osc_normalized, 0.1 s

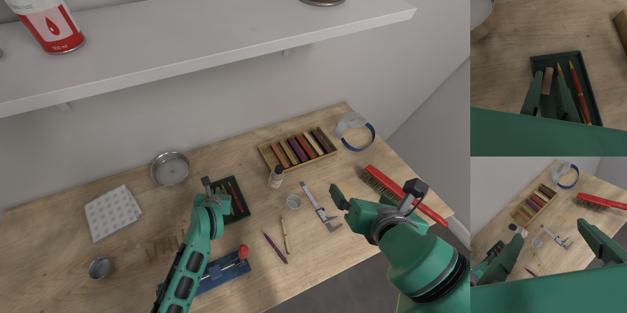R 453 -296 1161, 72 -19 -67, -26 -97 0, 104. L 581 54 905, 67 -5 -74, -7 -100 0, 23. Base. Camera 270 -2 1625, 54 -2 -84, -3 -100 0

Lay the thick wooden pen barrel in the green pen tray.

[0.000, 0.000, 0.000, 0.000, 0.000, 0.000, -1.00, -0.001, 0.007, 0.073, 0.000, 0.000, 0.000, 0.57, 0.000, 0.000, 0.000]
